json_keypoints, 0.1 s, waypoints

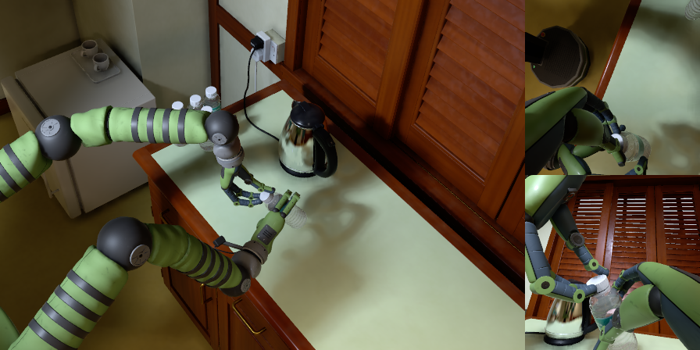R 861 -62 935, 72 51 -47, 61 -13 78, 73, tips 15 -3 144, 23 85 144, 6 86 144. L 827 -35 998, 59 -48 -65, 57 -32 75, 26, tips 14 -21 147, 23 -61 144, 6 -63 143. Camera 161 -860 2317, 40 50 -76, 80 -60 3
{"right": {"points": [774.7, -122.6, 992.0, 832.6, -55.5, 898.6, 889.3, -67.7, 971.6], "thumb": [15.4, -2.5, 144.4], "index": [23.3, 85.4, 143.9], "middle": [5.9, 85.8, 143.6]}, "left": {"points": [756.6, 21.9, 1075.7, 840.6, -42.8, 1015.0, 814.3, -27.9, 980.2], "thumb": [13.9, -21.0, 146.6], "index": [22.7, -60.9, 143.7], "middle": [5.7, -63.0, 143.2]}}

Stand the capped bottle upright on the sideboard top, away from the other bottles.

{"right": {"points": [774.7, -122.6, 992.0, 839.7, -57.0, 907.7, 882.3, -66.1, 962.5], "thumb": [15.4, 9.9, 146.5], "index": [23.3, 72.4, 143.9], "middle": [5.9, 73.1, 143.6]}, "left": {"points": [757.0, 22.4, 1076.3, 836.5, -39.8, 1009.7, 818.8, -30.0, 986.5], "thumb": [17.5, -48.1, 145.4], "index": [20.6, -46.6, 138.0], "middle": [5.7, -52.7, 138.8]}}
